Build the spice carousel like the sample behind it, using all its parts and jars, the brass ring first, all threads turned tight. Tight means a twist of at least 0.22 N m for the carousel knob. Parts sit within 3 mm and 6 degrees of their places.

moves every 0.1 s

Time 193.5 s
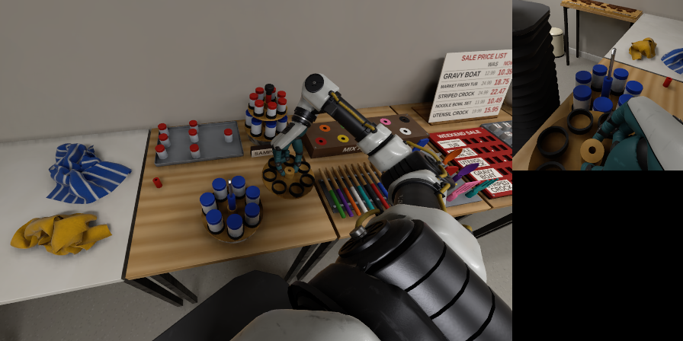C551 R525618343515587453405500469013t515526624i515565625m506544566r491540559l479539553e582584309 E463548

R470447500499507500500m500500497r499501498
R466451494500507500500
R461456486500508500500m500501499r499501499l500501499
R458461480500509500500
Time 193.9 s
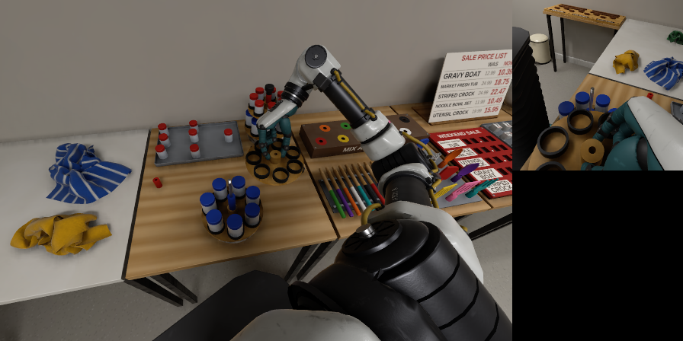C551 R511597341510587452402500480013t515526624i515565625m506544563r490540557l479541552e578582314 E463548

R455469474499509500500
R454478471500510500500r500502499l500501499
R453492469500510501500
R454503469500511501500
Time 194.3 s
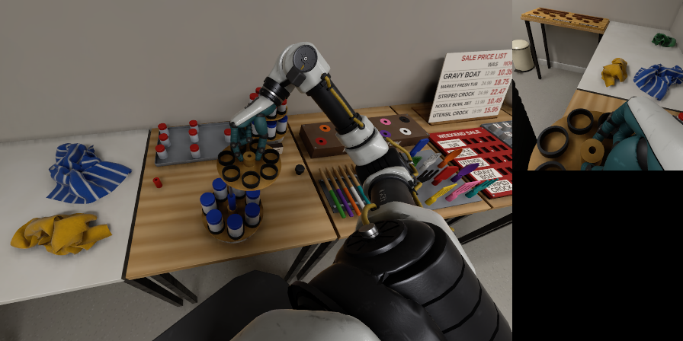C551 R493591330504587451400500492013t515526624i515565625m506545563r490542556l478542551e571587316 E463548

R461510473499508501500
R471510480500505500500
R483507488
hold
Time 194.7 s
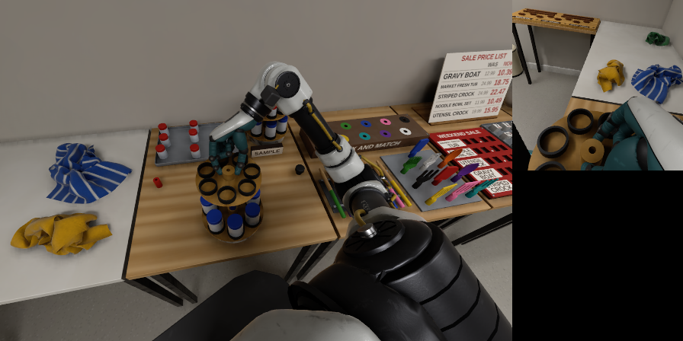C551 R483595324501587450400500498013t515526624i515565625m506545563r490542556l478542551e562599313 E463548

hold
hold
hold
hold
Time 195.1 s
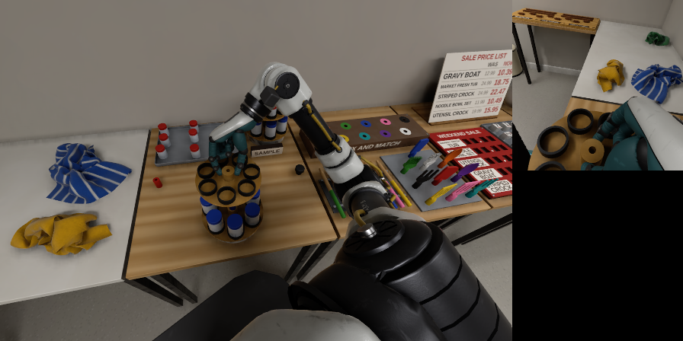C551 R483595324501587450400500498013t515526624i515565625m506545563r490542556l478542551e561599313 E463548

R500499499
R501500500
R501502500
R500502499
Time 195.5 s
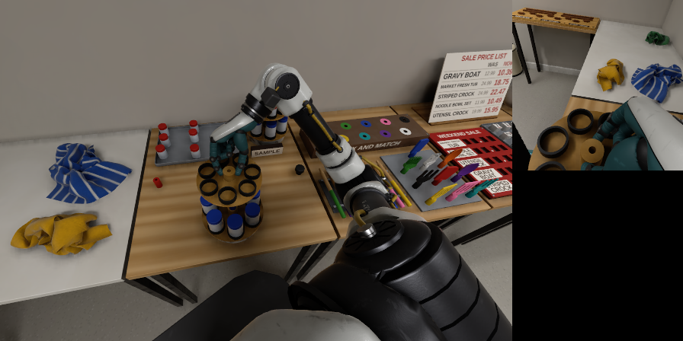C551 R484596324501587450400500498013t515526624i515565625m506545563r490542556l478542551e562599313 E463548

R499504498
R499506498
hold
R500501499
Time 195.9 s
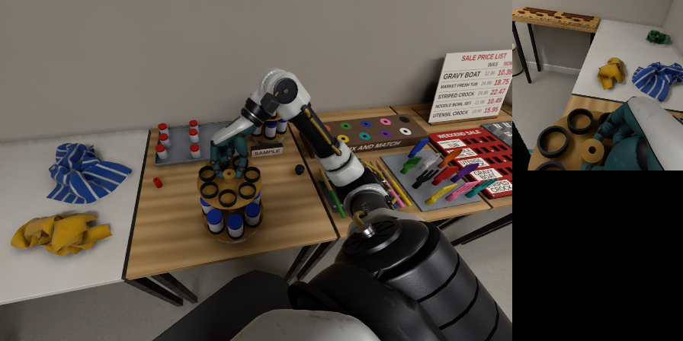C551 R484598324501587450400500498013t515526624i515565625m506545563r490542556l478542551e562600312 E463548

hold
hold
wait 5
R499512498500495500500
R499527498500489500500
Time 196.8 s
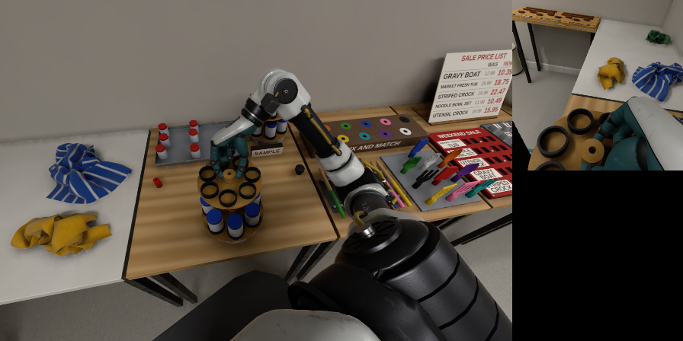C551 R484599324501587450400500498013t515526624i515565625m506545563r490542556l478542551e562601312 E463548

R498538498500485500500
R498537499500485500500
R498529498500490500500
R499520498500495500500t501507499i501494499
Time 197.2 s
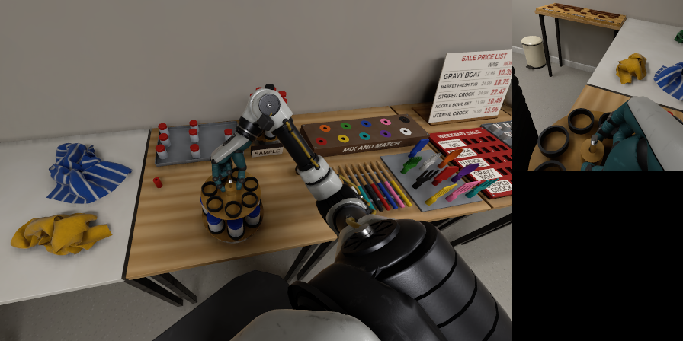C551 R484613324510586451402500479013t515526624i515565625m506545563r490542556l478542551e552611306 E463548

R500510498t500502500i500498500
Rt500499500i500501500
Rt500497500i500503500
Rt500495500i500505500
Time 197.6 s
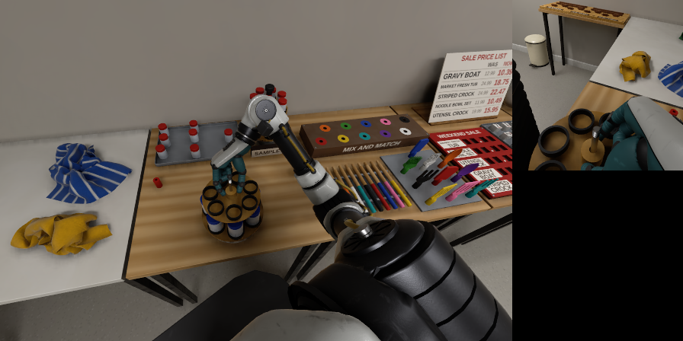C551 R484616324511587451403500478016t515525625i515567626m506545563r490542556l478542551e551612305 E463548

hold
Rt500498500i500503500m500499504r500498503l500499501
Rm500500506r500498506l501498505
Rm500500506r500500505l500498504
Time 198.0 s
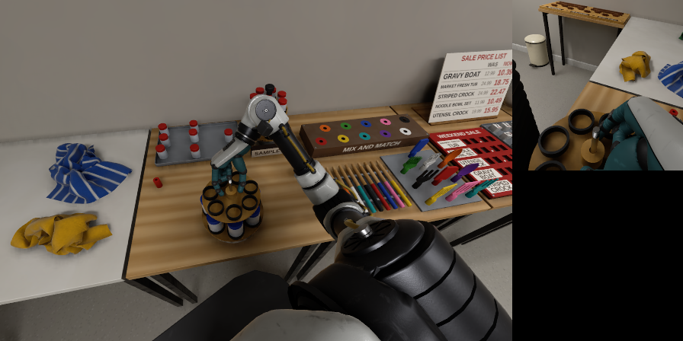C551 R484616324511587451402500478021t515521625i515572626m506544567r490540559l478541553e551612305 E463548

Rm500500506r500500503l501498504
Rm500499504r500500502l500499504
Rm500499503r500500502
Rm500500502r500500502l500500503
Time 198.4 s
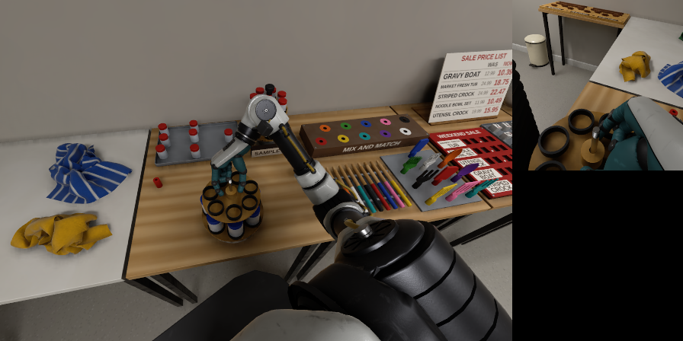C551 R484616324511587451402500478021t515521625i515572626m506543573r490541563l478539558e551612305 E463548

Rr500500502
Rr500500502
hold
R500493502502502500500
R500484507504506500500
R499478519506511501500t500496500i500504500
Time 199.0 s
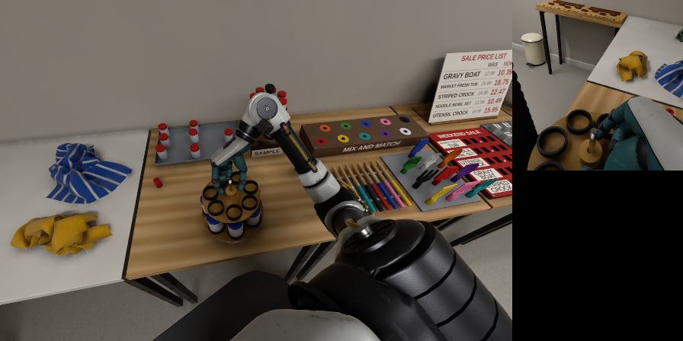C551 R484614325510588453402500481021t515521625i515572626m506543574r490541565l478539560e552611306 E463548

R497477534507515501500
R496483547508517501500
R494491553509518500500
R494502554509518500500
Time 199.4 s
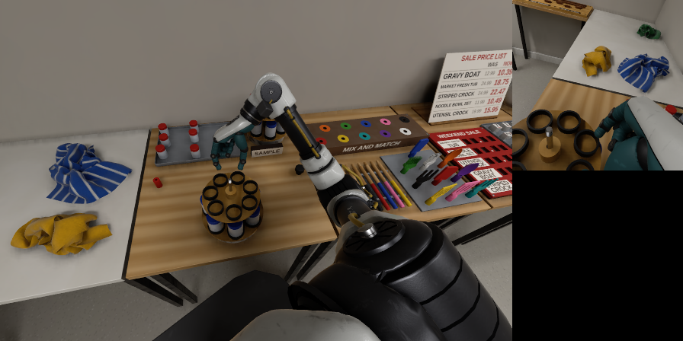C551 R482608339501591459400500498027t515518624i515576626m506544574r490541565l478539560e552605312 E463548

R493510553509518499500
R493516553509518499500
R493520551509519498500
R493521552510519497500
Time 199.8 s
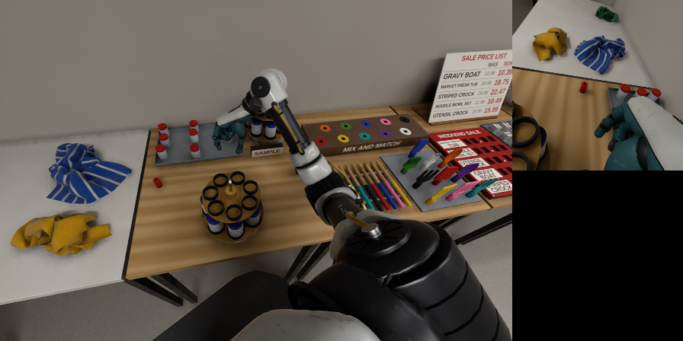C551 R480613360493595470402500522027t515517624i515576626m506544574r490541565l478539560e544606313 E463548

R493520551510518496500
R493518553510518496500
R493517553509518496500
R494517553509519495500
